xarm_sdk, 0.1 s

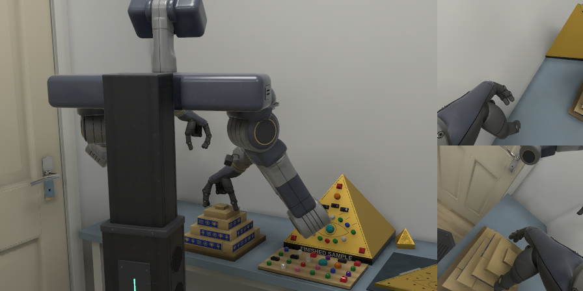R 367 -32 937, 0 -1 -100, 25 97 -1, 94, tips 15 -8 124, 24 101 126, 6 101 126, -10 40 66, -21 39 59. L 591 122 1083, 0 0 -100, -76 64 0, 42, tips 15 -18 124, 24 -75 125, 7 -75 125, -10 -40 66, -21 -39 59. Base. Camera -1164 -520 1423, 94 30 -18, 30 -95 -2
right.set_servo_cartesian([366.7, -32.5, 937.5, -179.3, 0.3, 165.7])
right.set_gripper_position(833)
right.move_thumb(14.8, -7.9, 124.3)
right.move_index(23.8, 100.9, 125.8)
right.move_middle(6.4, 101.5, 125.5)
right.move_ring(-9.9, 39.8, 66.2)
right.move_little(-21.4, 39.1, 59.1)
left.set_servo_cartesian([590.7, 121.7, 1082.7, 179.9, 0.2, -130.1])
left.set_gripper_position(369)
left.move_thumb(14.8, -18.3, 124.3)
left.move_index(23.9, -75.0, 125.5)
left.move_middle(6.6, -74.8, 125.4)
left.move_ring(-9.8, -40.2, 65.9)
left.move_little(-21.4, -38.7, 59.4)
base.move(0.0, 0.0, 0.0)

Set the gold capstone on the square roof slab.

right.set_servo_cartesian([370.5, -43.3, 982.0, -179.2, 0.3, 164.2])
right.set_gripper_position(834)
right.move_thumb(15.5, -7.2, 124.7)
right.move_index(23.7, 100.9, 125.8)
right.move_middle(6.3, 101.1, 125.5)
right.move_ring(-9.9, 39.8, 66.4)
right.move_little(-20.7, 38.9, 58.5)
left.set_servo_cartesian([590.9, 121.6, 1082.7, 179.9, 0.2, -130.1])
left.move_thumb(14.6, -18.3, 124.3)
left.move_index(23.8, -74.7, 125.5)
left.move_middle(6.6, -74.6, 125.4)
left.move_ring(-9.8, -40.3, 65.6)
left.move_little(-21.9, -39.5, 58.7)
